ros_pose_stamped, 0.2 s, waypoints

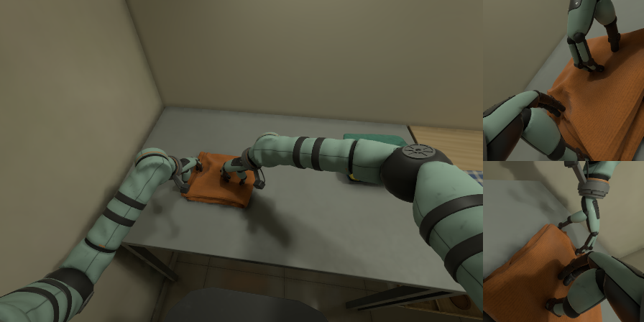R 492 94 20, 1 0 -100, 21 98 0, 32, tips 13 17 105, 18 62 105, 3 62 105. L 486 230 16, 1 0 -100, -96 26 -1, 71, tips 13 4 104, 18 -80 105, 3 -80 105. Base. Head 8 46. Camera 120 12 596, 62 10 -78, 14 -99 -1
right_pose: {position: {x: 0.4917, y: 0.0941, z: 0.0199}, orientation: {x: 0.104, y: 0.995, z: 0.000, w: 0.007}}
right_gripper: {position: 0.0321}
right_thumb: {thumb_x: 0.0127, thumb_y: 0.0171, thumb_z: 0.1046}
right_index: {index_x: 0.0178, index_y: 0.0618, index_z: 0.1050}
right_middle: {middle_x: 0.0034, middle_y: 0.0617, middle_z: 0.1048}
left_pose: {position: {x: 0.4855, y: 0.2299, z: 0.0164}, orientation: {x: -0.606, y: 0.795, z: -0.002, w: 0.004}}
left_gripper: {position: 0.0714}
left_thumb: {thumb_x: 0.0126, thumb_y: 0.0038, thumb_z: 0.1045}
left_index: {index_x: 0.0177, index_y: -0.0803, index_z: 0.1053}
left_middle: {middle_x: 0.0033, middle_y: -0.0802, middle_z: 0.1053}
base: {forward: 0.0000, left: 0.0000, turn_left: 0.000}
head: {pan: 0.139, tilt: 0.803}

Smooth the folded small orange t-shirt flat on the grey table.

right_pose: {position: {x: 0.4912, y: 0.0937, z: 0.0166}, orientation: {x: 0.104, y: 0.995, z: -0.002, w: 0.007}}
right_gripper: {position: 0.0323}
right_thumb: {thumb_x: 0.0135, thumb_y: 0.0168, thumb_z: 0.1048}
right_index: {index_x: 0.0179, index_y: 0.0624, index_z: 0.1050}
right_middle: {middle_x: 0.0034, middle_y: 0.0615, middle_z: 0.1048}
left_pose: {position: {x: 0.4839, y: 0.2307, z: 0.0155}, orientation: {x: -0.610, y: 0.792, z: -0.004, w: 0.007}}
left_gripper: {position: 0.0800}
left_thumb: {thumb_x: 0.0126, thumb_y: 0.0096, thumb_z: 0.1034}
left_index: {index_x: 0.0177, index_y: -0.0837, index_z: 0.1052}
left_middle: {middle_x: 0.0033, middle_y: -0.0836, middle_z: 0.1053}
base: {forward: 0.0000, left: -0.0001, turn_left: 0.000}
head: {pan: 0.138, tilt: 0.803}
